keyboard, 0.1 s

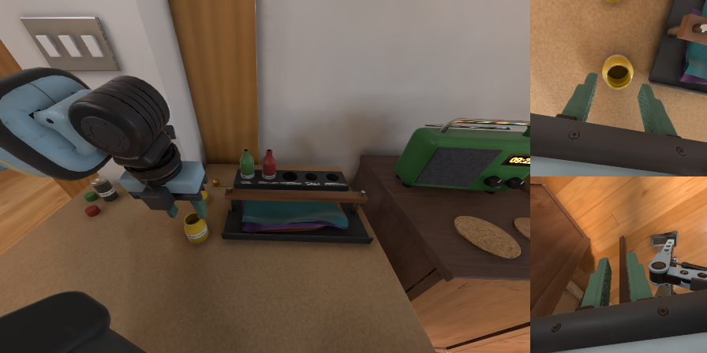R 435 310 -155, 0 100 1, -37 1 -93, 20. L -158 276 239, 0 98 18, 100 0 -4, 50. Base. Head 22 38. Camera 372, 0 62 79, 100 0 0

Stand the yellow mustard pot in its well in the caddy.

L> f4
